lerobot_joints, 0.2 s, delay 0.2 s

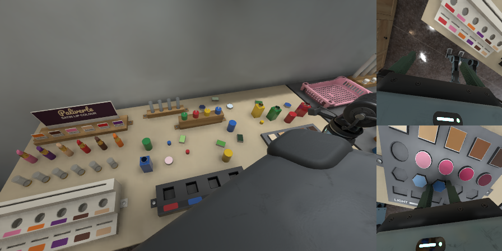R joints 116 129 -105 129 -99 74 -11, 179 -556 805, 1 0 -100, 19 -98 0, 33. L joints 25 101 19 135 -72 92 -132, 335 369 978, 0 0 -100, 0 -100 0, 110. Torso joints 364. Base. Head -32 50. Camera 194 -41 1261, 55 -34 -77, -53 -85 0
{"right_j1.pos": 115.9, "right_j2.pos": 129.4, "right_j3.pos": -104.9, "right_j4.pos": 128.7, "right_j5.pos": -99.5, "right_j6.pos": 73.6, "right_j7.pos": -10.9, "right_grip.pos": 30, "left_j1.pos": 25.3, "left_j2.pos": 101.4, "left_j3.pos": 19.0, "left_j4.pos": 134.8, "left_j5.pos": -72.1, "left_j6.pos": 91.7, "left_j7.pos": -132.5, "left_grip.pos": 100, "t1.pos": 364.1, "forward.pos": 0.0, "left.pos": 0.0, "turn_left.pos": 0.0, "pan.pos": -32.1, "tilt.pos": 50.0}

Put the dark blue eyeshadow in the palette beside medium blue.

{"right_j1.pos": 117.2, "right_j2.pos": 129.6, "right_j3.pos": -100.7, "right_j4.pos": 128.1, "right_j5.pos": -96.2, "right_j6.pos": 77.8, "right_j7.pos": -11.3, "right_grip.pos": 30, "left_j1.pos": 25.4, "left_j2.pos": 101.5, "left_j3.pos": 19.1, "left_j4.pos": 134.8, "left_j5.pos": -71.9, "left_j6.pos": 91.8, "left_j7.pos": -132.5, "left_grip.pos": 100, "t1.pos": 363.0, "forward.pos": 0.0, "left.pos": 0.0, "turn_left.pos": 0.0, "pan.pos": -32.0, "tilt.pos": 50.0}
